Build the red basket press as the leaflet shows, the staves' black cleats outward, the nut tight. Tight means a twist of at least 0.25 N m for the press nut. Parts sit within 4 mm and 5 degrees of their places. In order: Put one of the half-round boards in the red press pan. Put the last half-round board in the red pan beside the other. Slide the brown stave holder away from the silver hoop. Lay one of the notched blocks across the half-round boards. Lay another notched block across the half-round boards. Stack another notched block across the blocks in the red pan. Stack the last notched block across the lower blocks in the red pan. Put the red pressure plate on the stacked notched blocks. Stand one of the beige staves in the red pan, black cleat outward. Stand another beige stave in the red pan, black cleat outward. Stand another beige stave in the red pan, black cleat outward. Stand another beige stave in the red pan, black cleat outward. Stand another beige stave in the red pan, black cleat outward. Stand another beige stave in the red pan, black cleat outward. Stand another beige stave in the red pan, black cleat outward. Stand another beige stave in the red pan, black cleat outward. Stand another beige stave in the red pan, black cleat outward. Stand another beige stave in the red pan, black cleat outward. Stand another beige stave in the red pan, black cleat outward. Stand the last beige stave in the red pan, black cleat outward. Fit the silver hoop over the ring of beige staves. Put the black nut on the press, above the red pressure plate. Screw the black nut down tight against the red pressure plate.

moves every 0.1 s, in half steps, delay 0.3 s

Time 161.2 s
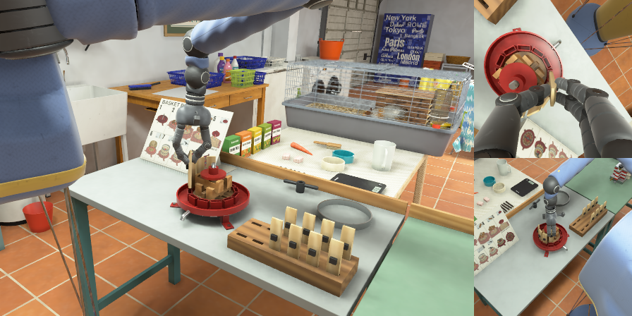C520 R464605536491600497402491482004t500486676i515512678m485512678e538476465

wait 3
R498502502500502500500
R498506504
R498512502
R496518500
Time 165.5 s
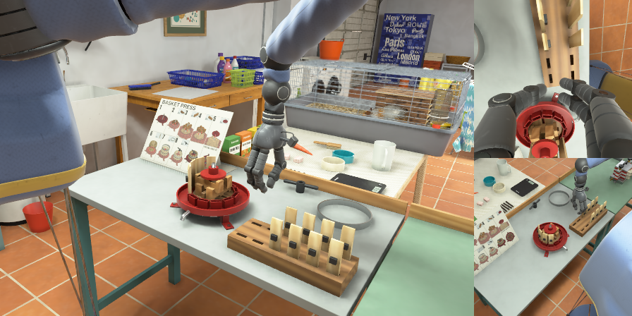C520 R526608492495600496430493429022t500477676i515521678m485522678e554468408

R526518479e502522478
R509510493500496498500e501512492
Re502510496
R498498500
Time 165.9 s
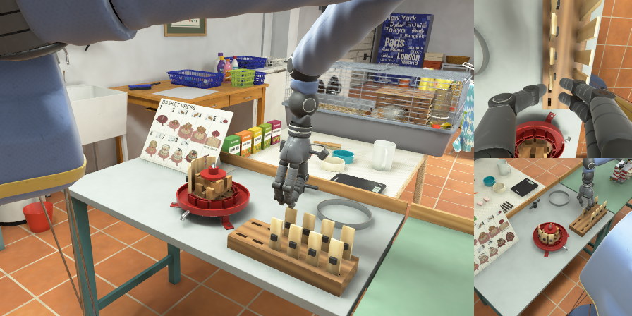C520 R542613482496600496442494419022t500477676i515521678m485522678e555474392

hold
hold
hold
hold
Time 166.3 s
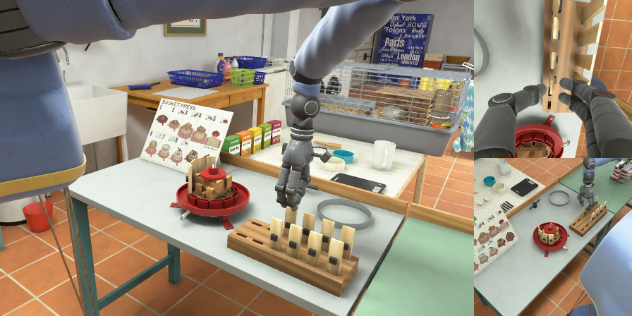C520 R542614481497600496442494419022t500477676i515521678m485522678e555475391

R494506503
R491518505
R494524503
R496524502
R498524500
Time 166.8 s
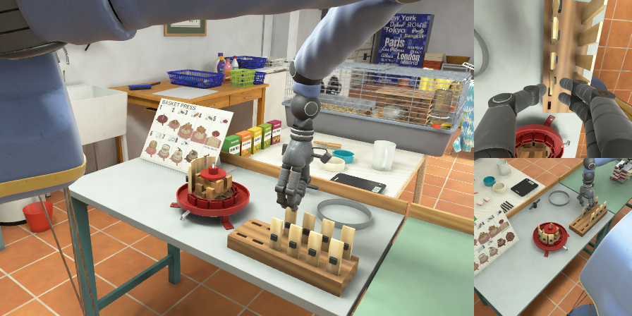C520 R542615482497600496442494419022t500477676i515521678m485522678e556476392

R498526500
R498522500
R496518502
R496510502
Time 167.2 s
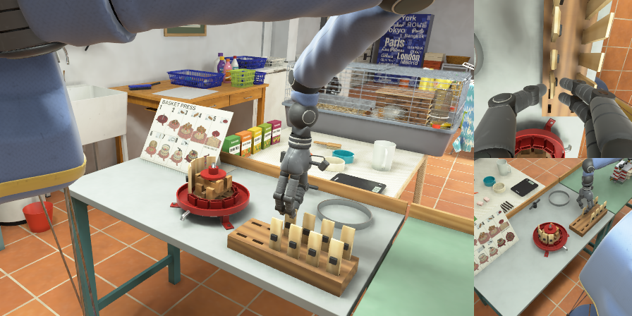C520 R542621482497600495442494419022t500477676i515521678m485522678e556479393

hold
hold
hold
hold
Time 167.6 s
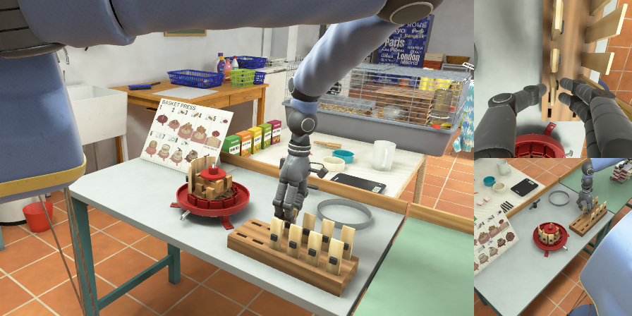C520 R542625482496600495442494419022t500477676i515521678m485522678e557482394

Rt500504500i500495500m500496500
hold
Rm500496500
Rt500504500i500495500m500496500
Ri500495500m500496500
Rt500504500i500495500m500496500
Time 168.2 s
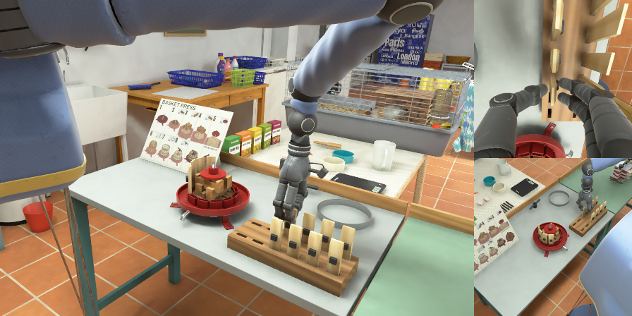C520 R542625482497600496442494419017t500480676i515519678m485519678e557482394

Rt500504500i500495500m500495500
Rt500499500i500499500m500495500
Rt500504499i500496499m500497499
Rt500515493i500488494m500490495
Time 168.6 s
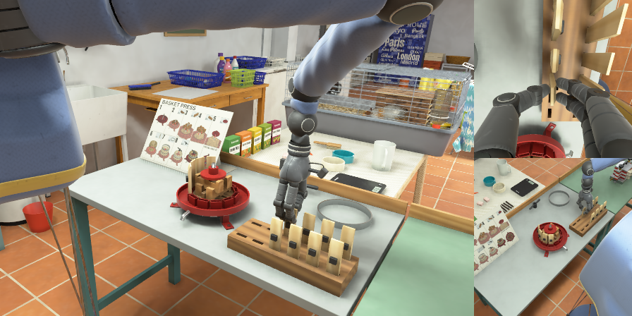C520 R542625482497600496442494419009t500483676i515514678m485515678e557482394

Rt500525488i500481491m500483492
Rt500527485i500479489m500480490
R498494500i500479490
R498492500
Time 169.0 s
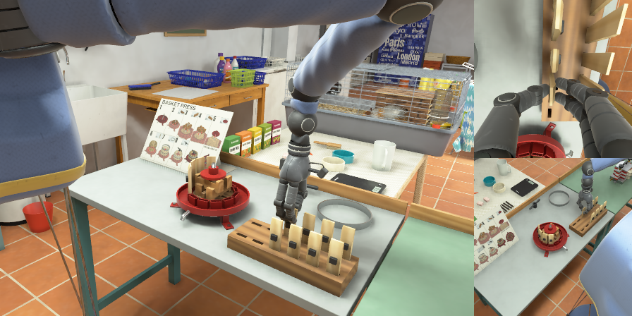C520 R542625482497600496442494419006t500484676i515512678m485513678e557482394

R496478502t500526487e498486498
R496458502
R494434503
R487414509500502500500
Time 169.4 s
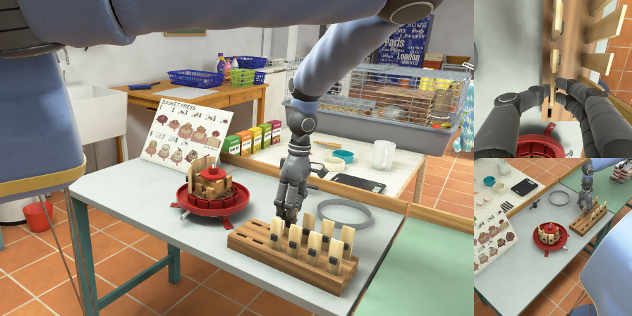C520 R542625482497600496442494419004t500486675i515511678m485512677e557482394

R468414519500504500500e492454503
R446426532498506500500
R422442548498506500500
R409456559498508502500
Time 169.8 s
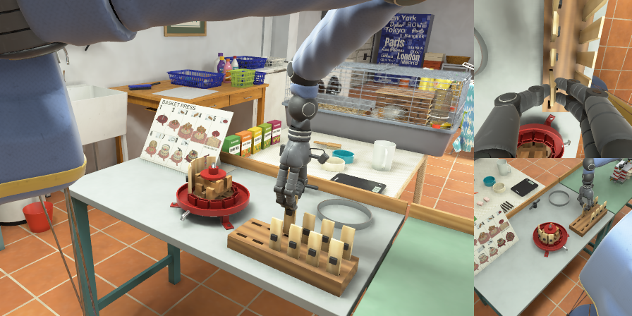C520 R541613483497600496442495419004t500486675i515511678m485512677e555475392

R401464562498510502500e494484578
R399468561498510502500e491484584
R399468563498510502500e491488582
R397468563500510502500e487490585
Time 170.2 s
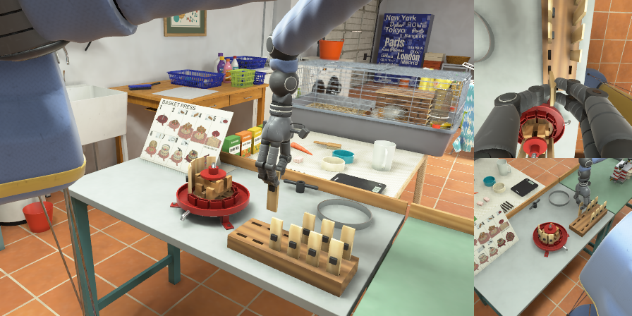C520 R526600491497600496438494422004t500486675i515511678m485512677e554468401

R397466563500510502500e483488587
R397466561500510502500e479490586
R397468563498510502500e476494590
R397468563500510502500e472492588
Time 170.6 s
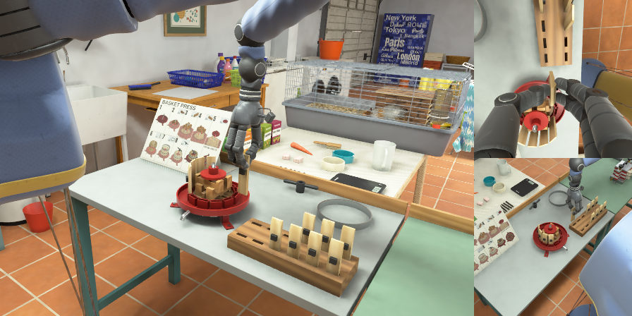C520 R505594504496600495432493427004t500486675i515511678m485512677e551463420

R405478558500508502500e471496583
R416494549500508502500e474508576
R433522539500506502500
R459556526
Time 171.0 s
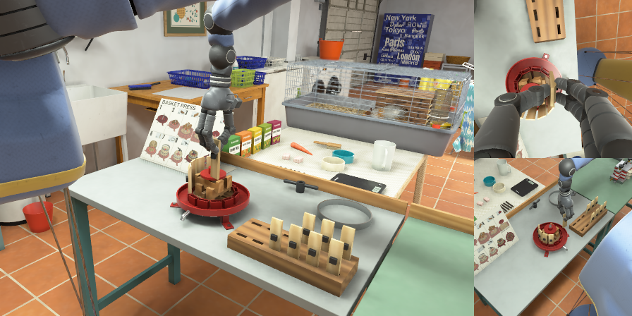C520 R483587518495600494427492432004t500486675i515511678m485512677e545460441

R479576512
R492578503
R496560500e505542509
R496534500
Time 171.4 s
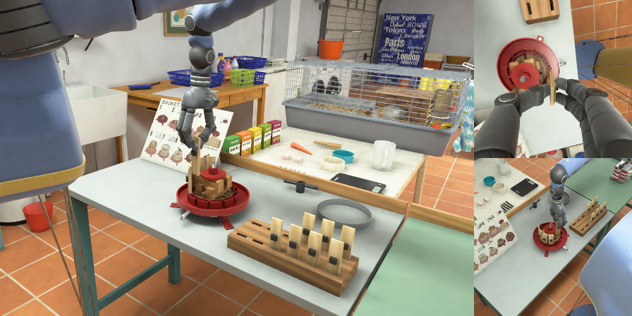C520 R469592526494600494424491435004t500486675i515511678m485512677e540465456

R496510500
hold
R496498500500502500500
hold
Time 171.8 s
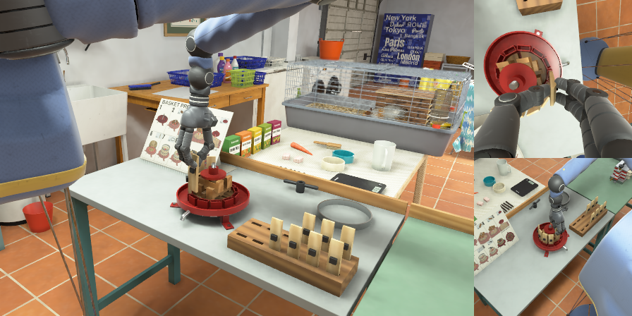C520 R469605526493600494424491435004t500486675i515511678m485512677e541474460

hold
hold
hold
hold
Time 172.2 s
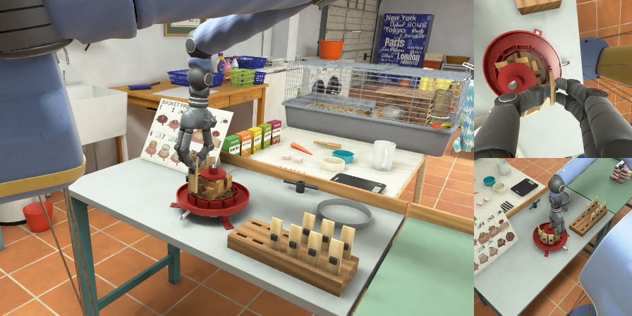C520 R468605526493600494424491436004t500486675i515511678m485512677e541474459

R498500502500502498500
R498504504502504498500
R498512504
R498520502
R498524502
R498524500
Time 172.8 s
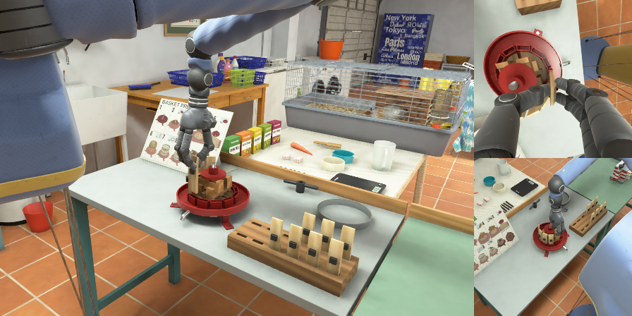C520 R468606527493600495423492437004t500486675i515511678m485512677e541475460

R498514500
hold
hold
R496498500
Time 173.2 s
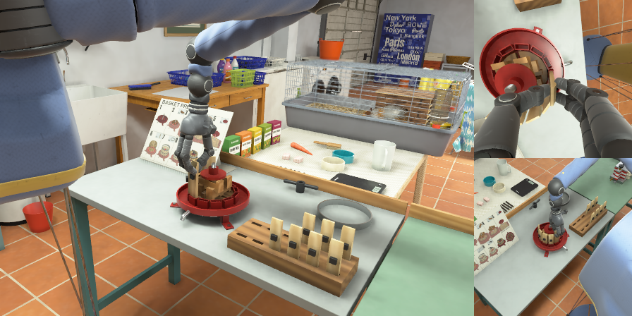C520 R469611527493600495423492437004t500486675i515511678m485512677e541479460

R496500500
R498510500
R498518502
R498522502
R498518500
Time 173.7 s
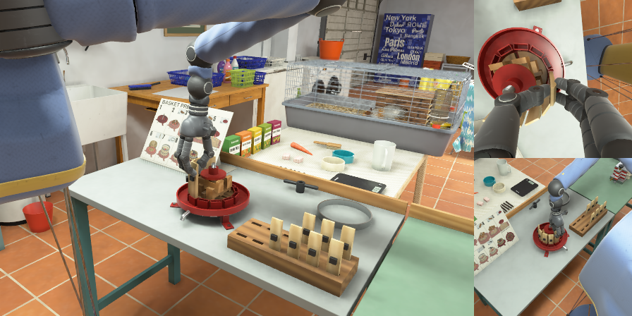C520 R468612527493600495423492437004t500486675i515512678m485512677e541480460

R496508500
hold
hold
R498498500
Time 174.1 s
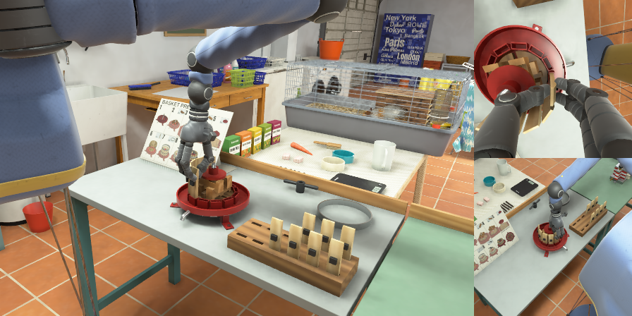C520 R469616527493600495423492437004t500486675i515512678m485512677e541483461

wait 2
R496496500t500513494i500489496m500490496
R494494499t500499500i500499500m500499500
R496488500t500499500i500501500m500501500
R496480500t500498500i500503500m500503500
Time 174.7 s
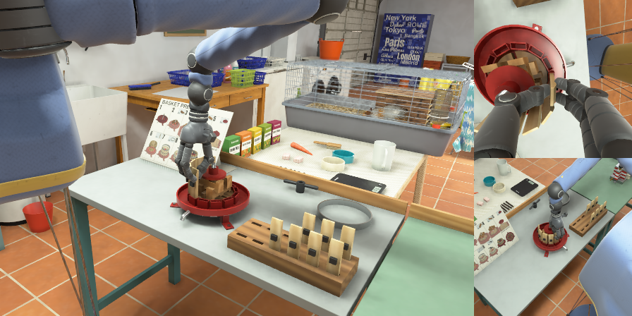C520 R469617527493600495423492437004t500486675i515512678m485512677e541483461

R498460498t500497500i500504500m500504500e501470490
R503440494t500494500i500508500m500507500e504454478
R516430484500498500500t500494500e510450461
R530440467500496500500t500496500e518456442
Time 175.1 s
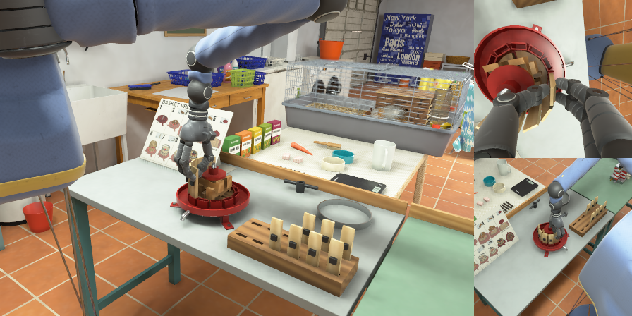C520 R468615527493600495423492437008t500483676i515514678m485514678e541482461

R552464447500494500500
R568490429498490500500
R579506420498490500500
R581514416500490498500e532502391
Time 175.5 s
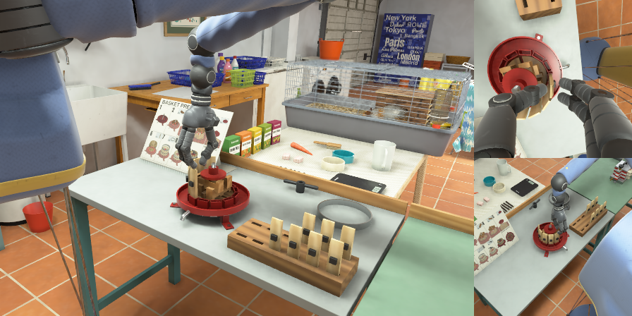C520 R472602523494600496423492436021t500477676i515521678m485520678e543472453

R581516416500490498500e528500386
R582516414500488498500e522504386
R580514416498488498500e518506389
R581514416500490498500e513506385
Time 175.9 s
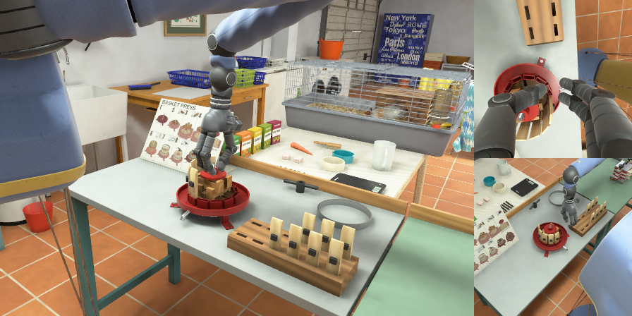C520 R489603507494600495428493431022t500477676i515521678m485521678e550471432

R582516414500490498500
R580516414500490498500
R579516418498490498500
R572520425498490498500e496512409
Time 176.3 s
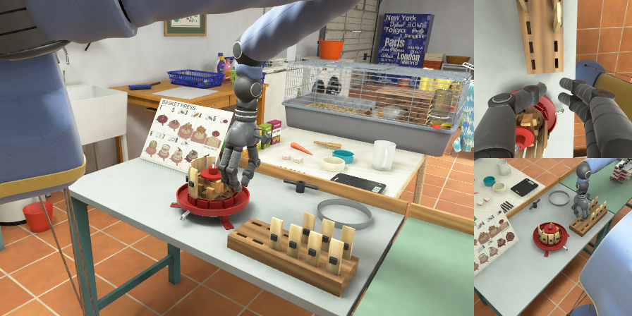C520 R507606489495600496434494425022t500477676i515521678m485521678e554471407

R559522440500492498500e494512429
R541522458500494498500e496516447
R518516478e499524470
R505510490e502526482
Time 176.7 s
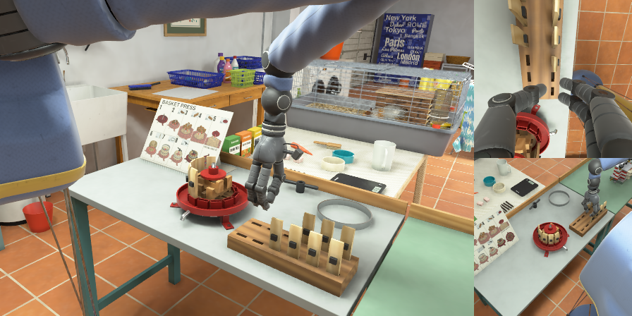C520 R524611472496600495440494420022t500477676i515521678m485521678e555474385

R500502498e501518490
hold
hold
hold
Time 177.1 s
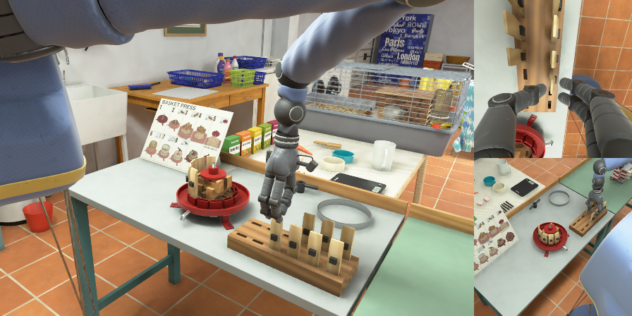C520 R531615465497600495442494419022t500477676i515521678m485521678e554477377

hold
R496506502e504502504
R494516503
R494520503
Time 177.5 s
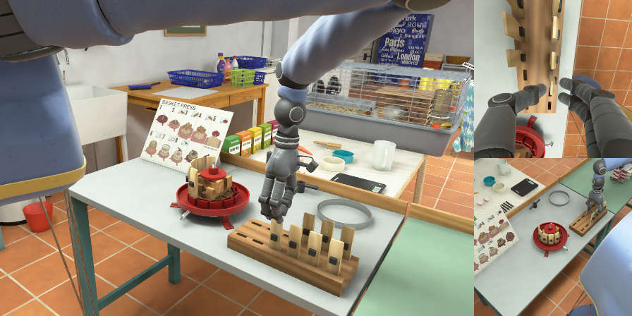C520 R531615465497600495442495419022t500477676i515521678m485521678e554478377

R494524499
R496522500
R496524500e503532492
R498522500e501544488
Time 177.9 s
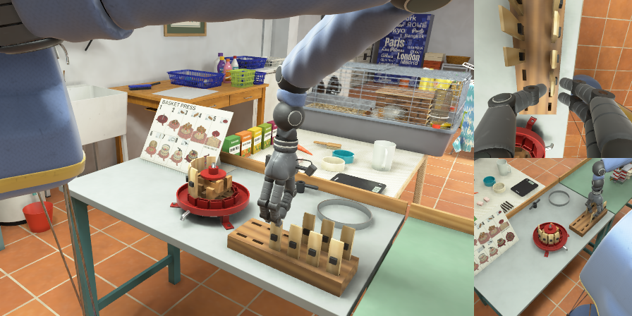C520 R530618466497600495442494419022t500477676i515521678m485521678e555479379

R498520500e502538486
Re501522492
hold
R496498502
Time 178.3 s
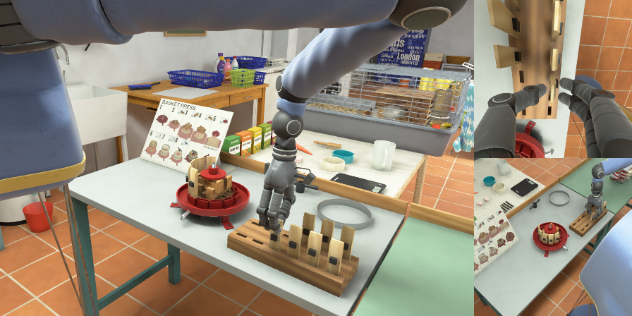C520 R530623466497600495442494419022t500477676i515521678m485521678e556485378

hold
Rt500503501i500495500m500496501
Rt500504501
Ri500495500m500495500
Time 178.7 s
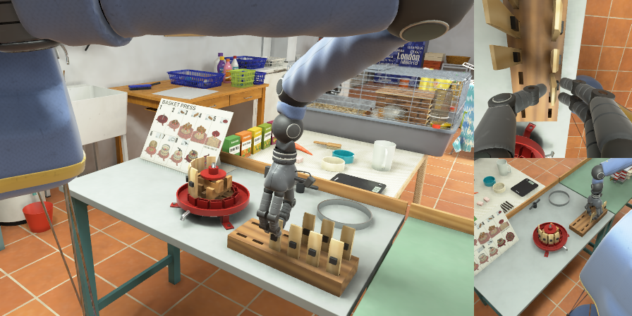C520 R530625466497600495442495419022t500477676i515521678m485521678e556488378

Rt500505500i500494500m500494500
Rt500506500i500495500m500494500
Rt500506500i500494500m500494500
Rt500501500i500494500m500494500
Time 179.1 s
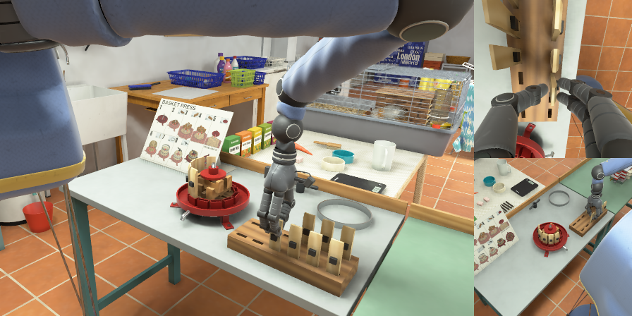C520 R530625466497600495442495419015t500480677i515517678m485518679e556488378

Rt500506497i500495498m500494498
Rt500517492i500488494m500487494
Rt500528485i500481490m500481490
Rt500529484i500479489m500479489
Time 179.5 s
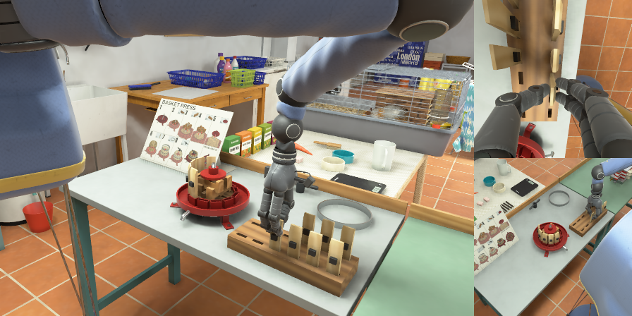C520 R530625466497600495442495419007t500484678i515513679m485513679e556487378

R496494500t500529485i500479490m500478489
R496486500t500528485
R498466502
R496444504
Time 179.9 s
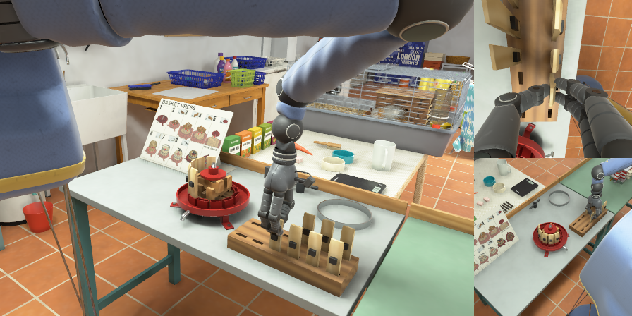C520 R530625466497600495442495419004t500485676i515511678m485511678e556488378

R491420509
R480408518500498500500e494452497
R462416538498494500500e499452532
R443432560498492502500e503462565
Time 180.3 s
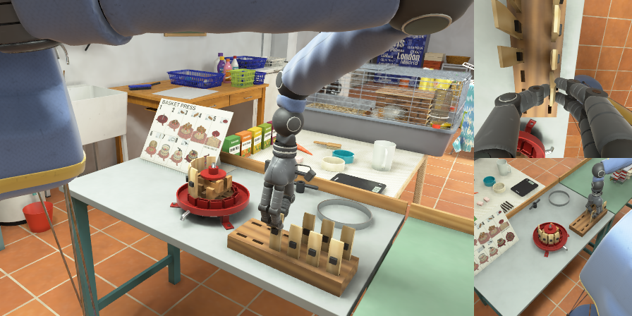C520 R530619466497600496442495419004t500485676i515511678m485511678e555484376

R429448579498490502500e504468595
R420460586498488502500e502474607
R414464587498486502500e498478614
R414462587498488500500e494480614
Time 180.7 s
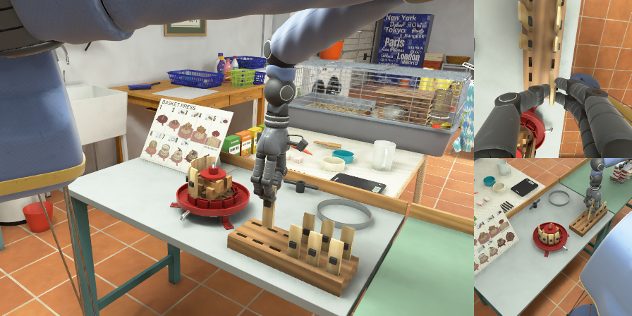C520 R523602473497600496445495417004t500485676i515511678m485511678e555475383

R412462587500488500500e485478617
R414464587500488502500e480478612
R416464587500488502500e476478610
R416466587500488502500e468474611
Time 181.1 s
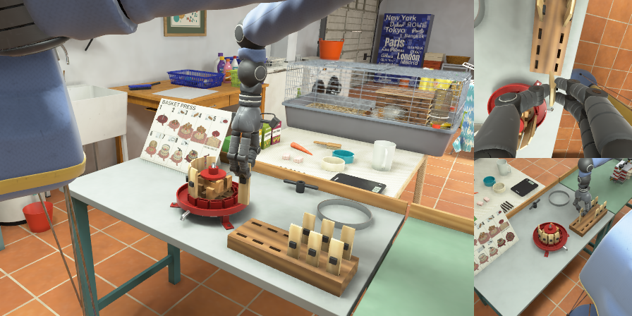C520 R506594491497600494453493412004t500485676i515511678m485511678e554468409

R421478580500488502500e456454610
R432498567500490502500e457468596
R453532547500492500500e476510572
R471566525e495550548
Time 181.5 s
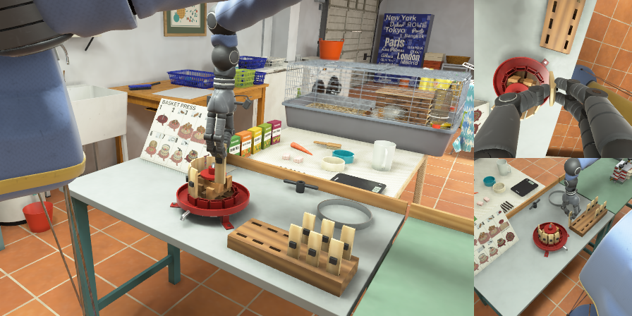C520 R488587509498600493461492408004t500485676i515511678m485511678e548462434

R489580511e507564527
R498572504e506558519
R496550500
R496524500
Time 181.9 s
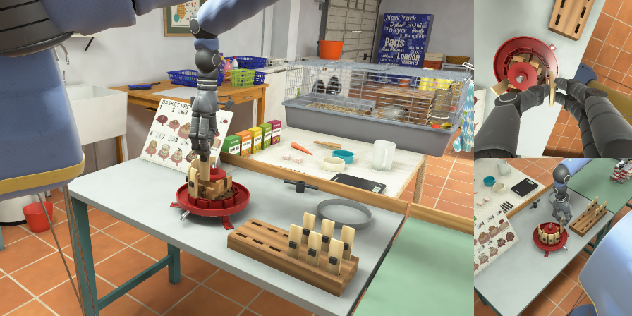C520 R477594520498600491466491406004t500485676i515511678m485511678e542462452

hold
R496498500
hold
hold
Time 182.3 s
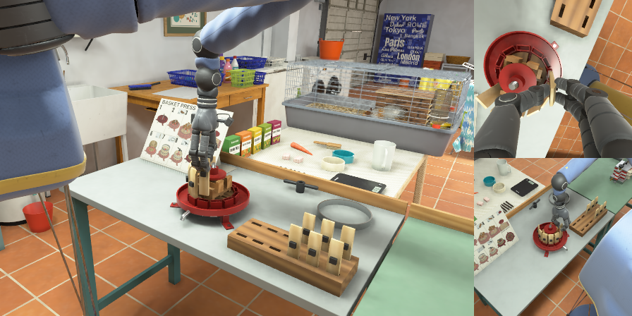C520 R477605521497600492466491406004t500485676i515511678m485511678e542470455

hold
hold
hold
R496498502500498500500
R496498504502498500500
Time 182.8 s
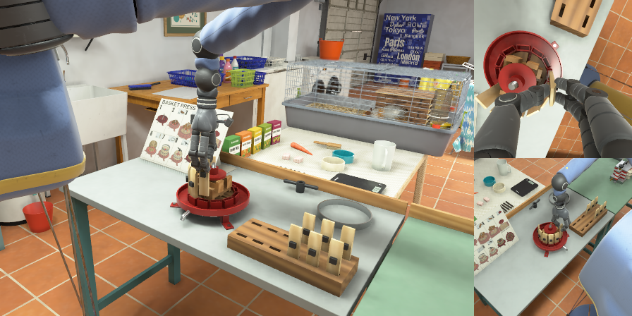C520 R477605521497600492466492406004t500485676i515511678m485511678e542470455

R496500504
R496504502
R496512502
R496520502
R498524500
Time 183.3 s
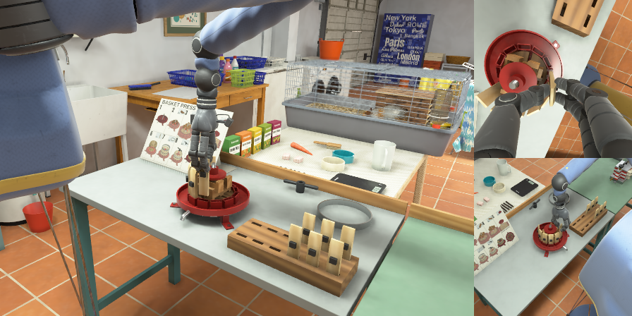C520 R477605521497600493467492406004t500485676i515511678m485511678e543471455

R498524500
R496514500
R496504500502500498500
hold
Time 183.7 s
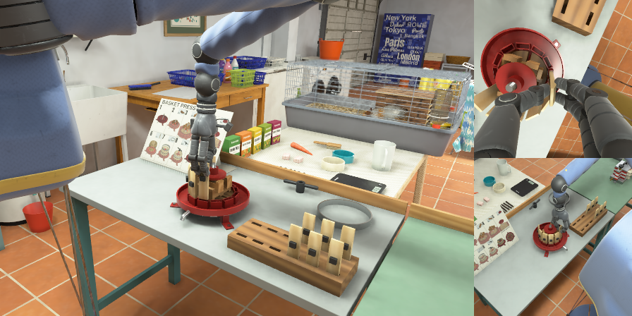C520 R477610521497600493467492406004t500485676i515511678m485511678e543474456

hold
R498508502
R498518502
R498522500
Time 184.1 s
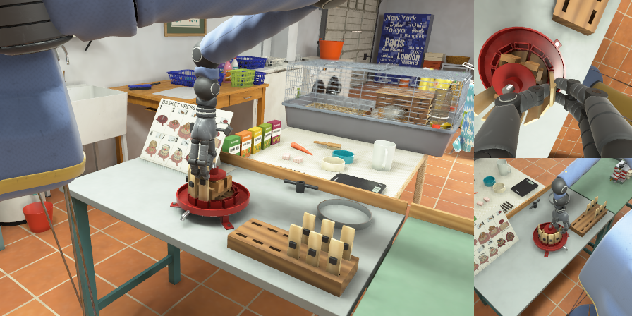C520 R477612521498600494467493406004t500485676i515511678m485511678e543476456

R498518500
R498510500
hold
hold
